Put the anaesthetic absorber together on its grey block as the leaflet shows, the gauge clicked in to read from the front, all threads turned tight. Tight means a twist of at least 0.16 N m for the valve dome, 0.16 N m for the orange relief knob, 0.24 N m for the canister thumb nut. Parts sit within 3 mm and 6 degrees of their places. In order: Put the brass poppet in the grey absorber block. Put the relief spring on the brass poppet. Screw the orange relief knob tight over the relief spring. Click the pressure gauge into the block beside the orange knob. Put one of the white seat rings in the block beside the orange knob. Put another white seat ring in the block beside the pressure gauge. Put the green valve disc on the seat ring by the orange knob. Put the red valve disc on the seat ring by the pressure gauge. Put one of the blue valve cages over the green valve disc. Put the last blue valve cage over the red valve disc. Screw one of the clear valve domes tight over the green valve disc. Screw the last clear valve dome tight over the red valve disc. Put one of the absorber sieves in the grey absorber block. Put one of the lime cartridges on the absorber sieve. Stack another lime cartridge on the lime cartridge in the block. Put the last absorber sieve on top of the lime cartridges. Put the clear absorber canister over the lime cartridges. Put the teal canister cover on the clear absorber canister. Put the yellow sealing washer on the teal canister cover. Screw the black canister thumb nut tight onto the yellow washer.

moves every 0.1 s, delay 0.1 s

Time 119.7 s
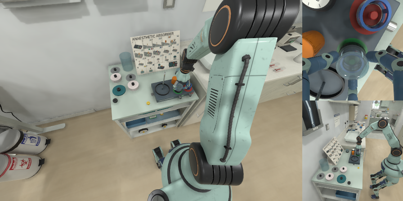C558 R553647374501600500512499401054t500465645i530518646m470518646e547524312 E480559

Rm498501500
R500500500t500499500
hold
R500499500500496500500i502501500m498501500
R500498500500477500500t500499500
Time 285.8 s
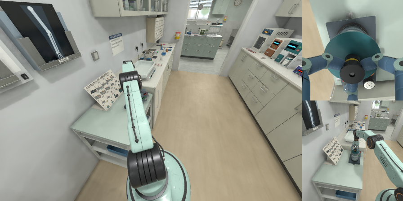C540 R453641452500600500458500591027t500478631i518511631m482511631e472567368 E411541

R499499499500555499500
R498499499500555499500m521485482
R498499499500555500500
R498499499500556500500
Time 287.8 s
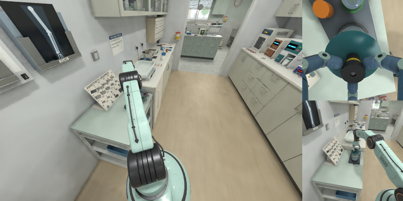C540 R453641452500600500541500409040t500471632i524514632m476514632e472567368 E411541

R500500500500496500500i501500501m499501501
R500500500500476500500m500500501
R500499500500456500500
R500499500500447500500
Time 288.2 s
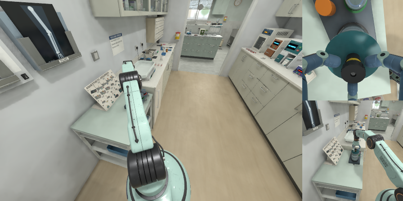C540 R453641452500600500563500422044t500470633i526515633m474515633e472567368 E411541

R500499500500445501500
R500499500500445501500
R500500500500445500500
R500500500500445500500
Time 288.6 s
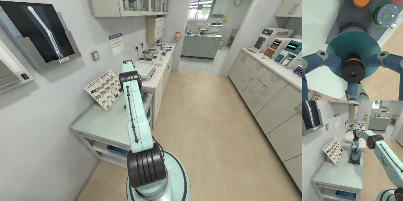C540 R453640452500600500600500494043t500470633i526515633m474515633e472567368 E411541

R500500500500444500500
R500500500500444501500
R500500500500445501500
R500500500500444500500
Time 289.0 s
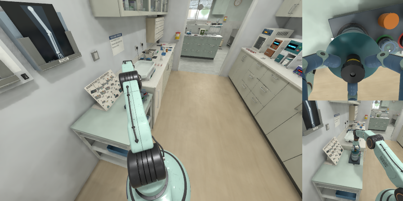C540 R453640452500600500570500571043t500470633i526515633m474515633e472567368 E411541

R500500500500444500500
R500500500500444500500
R500500500500445500500
R500500500500446500500
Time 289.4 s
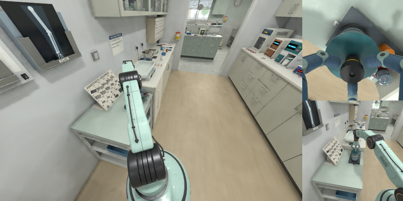C540 R453640452500600500493500600043t500470633i526515633m474515633e472566368 E411541

R500500500499445500500
R500500500499444500500
R500500500500445501500
R500500500500445501500
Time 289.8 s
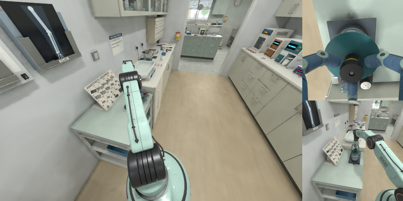C540 R453640452500600500421500561043t500470633i526515633m474515633e472567368 E411541

R500500500500444500500
R500500500500445500500
R500500500500444500500
R500500499500445501500
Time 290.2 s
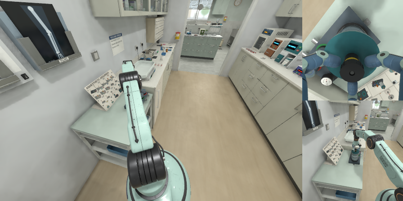C540 R453640452500600500402500481043t500470633i526515633m474515633e472567368 E411541

R500501499500445501500
R500501500500445500500
R500501501500448500500t500506500i496498500m505497500
R500501500500468500500
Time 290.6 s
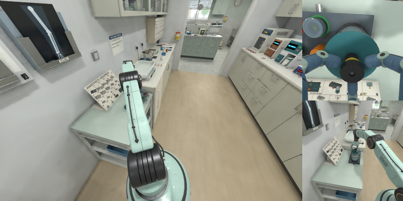C540 R453641452500600500449500414043t500471633i526515633m474515633e472567368 E411541

R500500500500489500500t500505500i496498500m505497500
Rt500503500i496498500m505497500
Rt500498500i496497500m505497500
Rt500499499i499499499m501499499
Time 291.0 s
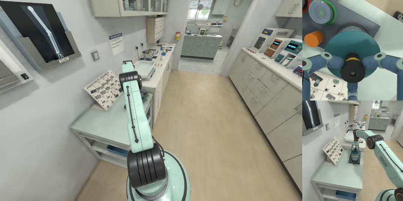C540 R453641452500600500466500406032t500475633i521512633m480511634e472567368 E411541

Rt500507496i490494494m510494493
Rt500515491i481489485m519489484
Rt500518488i475486479m525486478
Rt500514492i480489485m520488485
Rt500513493i481489487m518488487
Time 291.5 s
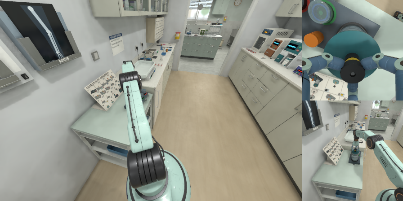C540 R453641452500600500465500406027t500478631i519511631m482511631e472567368 E411541

Rt500514491i479488484m520487484
Rt500516489i477486481m522486481
R500499500500504500500
R500499500500524500500t500516490i477486482
R500499500500545500500t500515491i479487484m520487483
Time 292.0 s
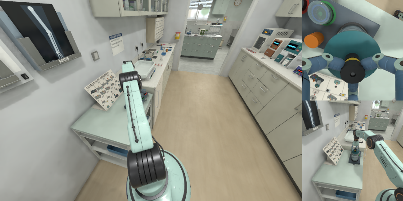C540 R453641452500600500451500413027t500478631i519511631m482511631e472567368 E411541

R500499500500554500500t500512493i483490488m517489487
R500499500500555500500t500514492i481488486m519488485
R500499500500555499500t500516490i478487483m521486483
R500499499500555499500t500517489i477487482m522486481
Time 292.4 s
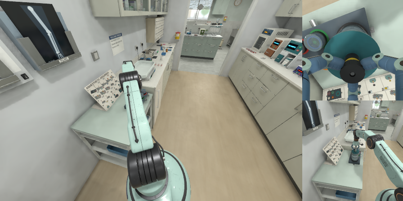C540 R453641452500600500403500477027t500478631i519511631m482511631e472567368 E411541

R500499499500555500500
R500499499500555500500i478487482
R500499499500555500500
R500499499500556500500
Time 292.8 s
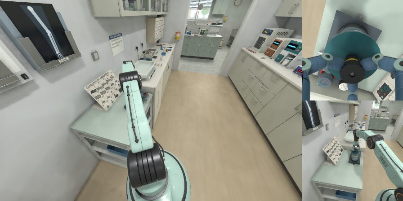C540 R453641452500600500418500558027t500478631i518511631m482510631e472567368 E411541

R499499499500555500500
R499499499500555500500
R499499499500555500500
R499499499500555499500
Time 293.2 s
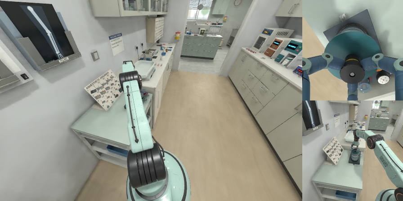C540 R453641452500600500488500599027t500478631i518511631m482510631e472567368 E411541

R498499499500556499500
R498499499500555500500
R498499499500555500500
R498499500500556500500
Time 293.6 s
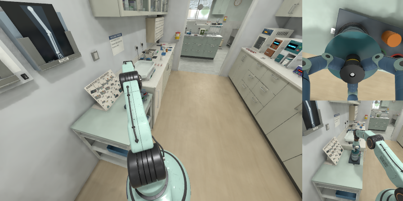C540 R453641452500600500567500574027t500478631i518512631m482511631e472567368 E411541

R498499500500556499500
R498499500500555499500i479486483
R498499500500555499500
R498499501501555499500
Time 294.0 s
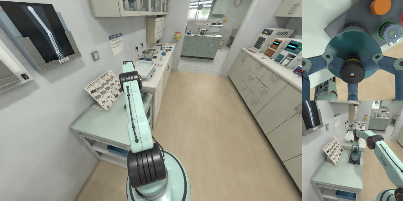C540 R453641452500600499600500498027t500478631i518512631m482511631e472567368 E411541

R498499501501555500500
R498499501500556500500
R499499501500556499500
R499499501500551499500t500513492i483488488m518489487
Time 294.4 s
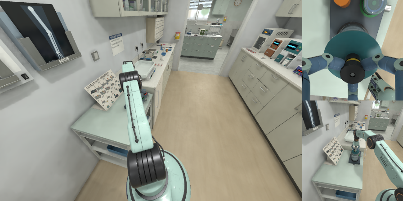C540 R453641452500600500566500424027t500478631i519512631m482511631e472567368 E411541

R499499501500532500500t500504498i493496497m507496497
R499499501500511500500t500499500i500501500m499500500
Rt500497500i502501500m498501500
Rt500495500i503502499m497502499
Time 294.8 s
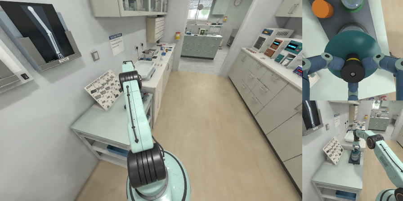C540 R453641452500600500541500409032t500476632i521513632m480513633e472567368 E411541

Rt500493500i505502499m494503499
Rt500496501i505502500m493502500
Ri503501501m496501501
R501500500500496500500i501500501
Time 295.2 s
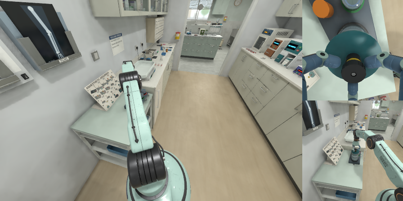C540 R453641452500600500541500409043t500470632i526515632m474515632e472567368 E411541

R501500500500477500500
R500499500500456500500
R499499500500447501500
R500499500500446501500
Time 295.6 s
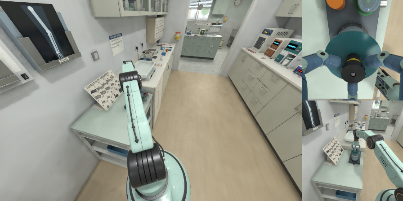C540 R453641452500600500583500444044t500471632i526515632m474515633e472567368 E411541

R501499500500445500500
R500500500500445500500
R499500500500446500500
R500500500500446501500
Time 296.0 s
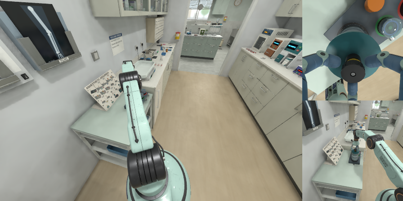C540 R453641452500600500597500525043t500471632i526515632m474515633e472567368 E411541

R500500500500446501500
R500500500500445500500
R500500500500445500500
R500500500500445500500
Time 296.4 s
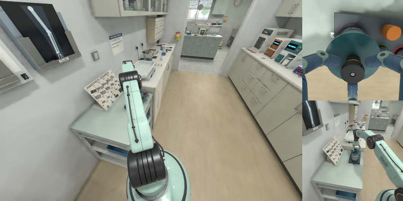C540 R453641452500600500546500589043t500471632i526515632m474515633e472567368 E411541

R500500500500446500500
R500500500499445500500
R500500500499445500500
R500500500500446501500
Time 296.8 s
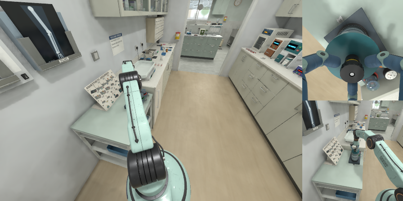C540 R453641452500600500465500594043t500471632i526515632m474515633e472567368 E411541

R500500500500446501500
R500500500500446500500
R500500500500444500500
R500500500500445500500
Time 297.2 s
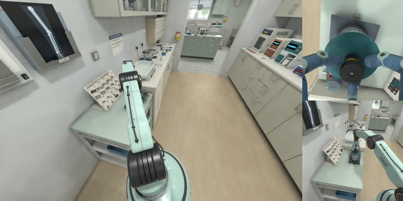C540 R453641452500600500407500537043t500471632i526515632m474515633e472567368 E411541

R500500500500445500500
R500500500500445501500
R500500500500446501500
R500500500500445500500
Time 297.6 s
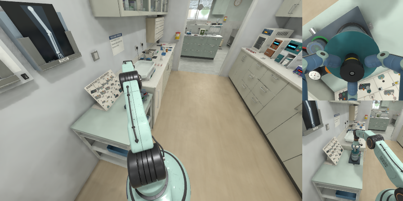C540 R453641452500600500410500456043t500471632i526515632m474515633e472567368 E411541

R500500500500446500500
R500501500500446500500
R500501500500445500500
R500501500500450501500t500506500i496498500m505498500
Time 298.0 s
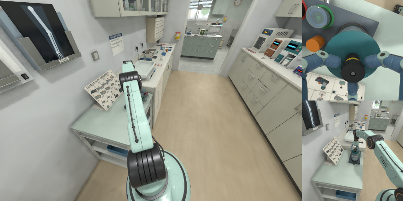C540 R453641452500600500473500404043t500471632i526515632m474515633e472567368 E411541

R500501500500469501500
R500501500500489500500i496498500m505497500
Rt500503500i496498500m504497500
Rt500498500i496498500m504497500
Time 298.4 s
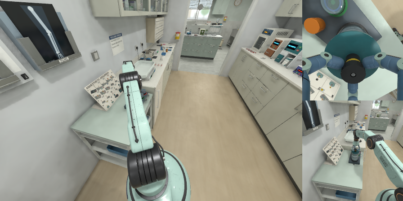C540 R453641452500600500500500400033t500476633i522513633m479512633e472567368 E411541

Ri501500500m505497500
Rt500503498i495497497m505497497
R500500500t500512494i485491490m515492489
Rt500514492i480489486m518490485
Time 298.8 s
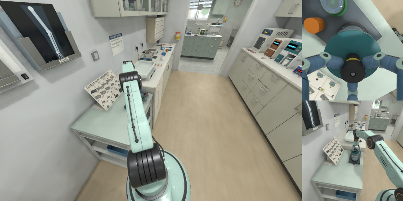C540 R453641452500600500500500400029t500476632i521511632m482510632e472567368 E411541

Ri481490488m517490487
Ri482491488
Rt500511494
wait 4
R499498500
hold
Rt500512493i481491487m518490487
Rt500514492i479489485m520489485
Rt500516490i477488482m522488482
R500498500500504500500t500517489i476488481m523487481
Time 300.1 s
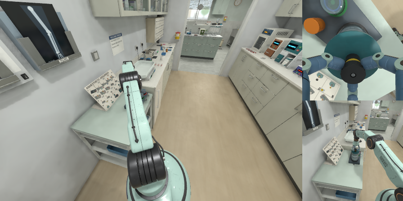C540 R453641452500600500500500400028t500478631i520511632m482510632e472567368 E411541

R500498499500523500500
R500497499500543500500
R499497499500553500500
R499498499500555499500
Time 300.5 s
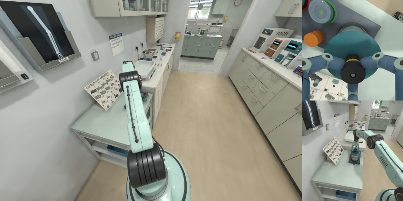C540 R453642452500600500448500415027t500478631i520510631m482511632e472567368 E411541

R499498499500555499500
R499498499500555500500
R499498499500555500500
R499498499500555499500
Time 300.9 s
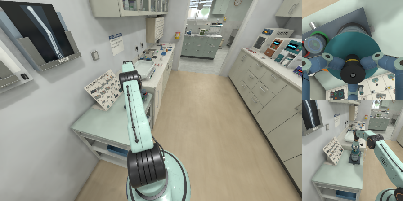C540 R453642452500600500402500482027t500478631i520510631m482511632e472567368 E411541

R499498499500555499500
R498498499500554500500i475490481
R498498499500555500500
R498498499500555500500
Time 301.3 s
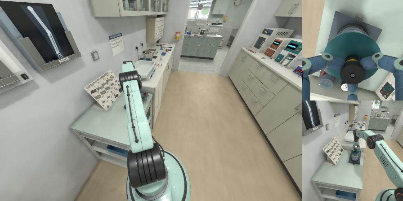C540 R453642452500600500421500561027t500478631i519511631m482510632e472567368 E411541

R498498500500555500500
R499498500500555500500
R499498500500554500500
R498498500500554500500
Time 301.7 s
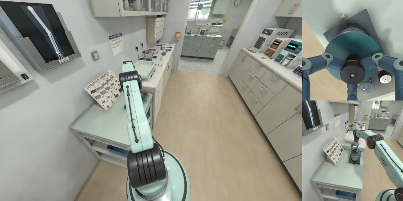C540 R453642452500600500492500600027t500478631i519511631m481510632e472567368 E411541

R498498500500555500500
R498498500500556499500
R499498500500554499500
R499498500500553500500
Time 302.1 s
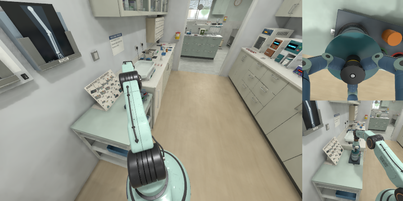C540 R453642452500600500569500573027t500478631i519511631m482511632e472567368 E411541

R499498500500549500500
R499498500500543500500
R499498500500537500500i474493482m522483481
R499498500500533500500
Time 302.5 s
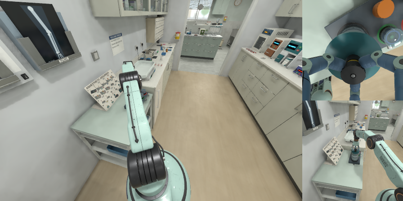C540 R453642452500600500599500515027t500480631i522507631m485515632e472567368 E411541

R499498500500531499500i472496482m520480480
R499498500500528499500
R500498500500528500500t500514491i471498482m519478480
R500498500500527500500
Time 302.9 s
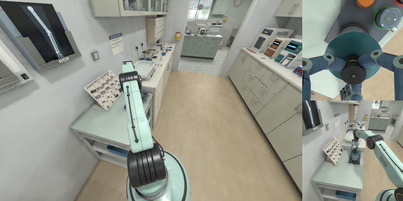C540 R453642452500600500596500473027t500480630i522506631m486517631e472567368 E411541

R500498500500525500500i471500482m518476480
R500498500500522500500
R500498499500520499500i470501482m516475481
R500498499500517499500
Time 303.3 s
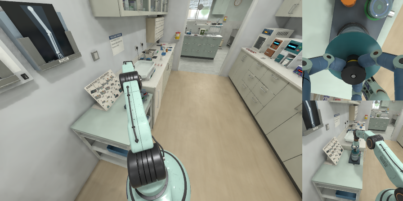C540 R453642452500600500583500444028t500480630i522505631m486518631e472568368 E411541

R500498499500511500500i470502482m515473480
hold
Rt500515490i471501482m515472479
hold
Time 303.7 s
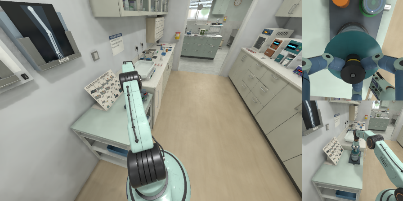C540 R453642452500600500578500438027t500479631i519512631m488517631e472567368 E411541

Rt500512493i479495487m513478485
Rt500504498i492499497m505493496
Rt500499500i501500500m499500500
Rt500497500i502501500m497501500
Rt500495500i503502499m495501499
Rt500495501i503503500m491499500
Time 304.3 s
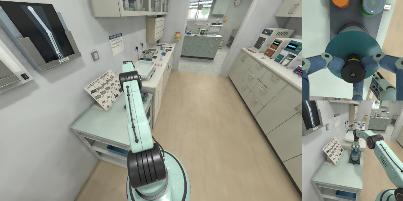C540 R453641452500600500577500437033t500476631i522512632m486519632e472567368 E411541

Rt500497501m491498500
Rt500499501i501501501m493496501
R500500500
Rm499497500
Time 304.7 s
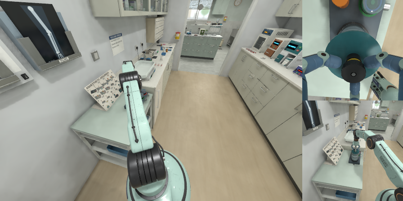C540 R453641452500600500577500436041t500472632i524514632m476516632e472567368 E411541

R500498500t500497500i502501500m497500500
R500488500
R504477500500502500500i502501500m498501500
R520473501500509500500
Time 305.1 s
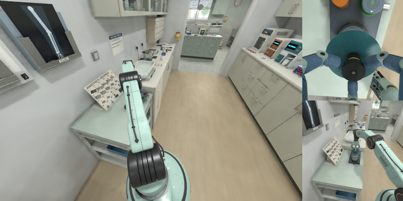C540 R453638452500600500577500436045t500469632i526515633m474515632e473566368 E411541

R538474502500515500500
R549478503500519500500
R550483503500521500500
R540488503500517500500
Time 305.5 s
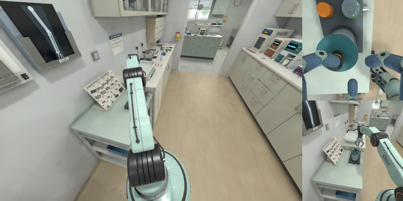C540 R470627453500600500559500419046t500469632i526515633m473516632e482559367 E411541

R528493502500512499500
R514496501500506499500
hold
R500500500
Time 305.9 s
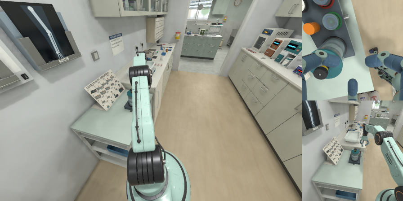C540 R480624454500600500546500411046t500469632i526515633m473516632e486559367 E411541

hold
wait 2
R500501500
hold
hold
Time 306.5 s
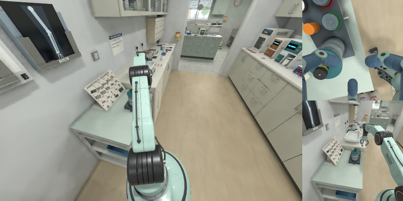C540 R480624454500600500546500411046t500469632i526515633m473516632e486559367 E411541

hold
hold
hold
hold
